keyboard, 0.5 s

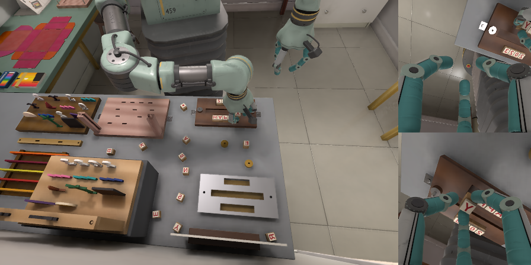R 109 577 398, 18 97 16, -98 16 12, 23, tips 0 -19 145, 18 9 146, -18 9 146. L 241 440 481, 0 100 0, -71 0 -71, 39, tips 0 27 146, 24 -14 147, -24 -14 147. Base. Camera 640, -6 87 49, 100 7 0

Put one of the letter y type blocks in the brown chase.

R> a1 f13 x15
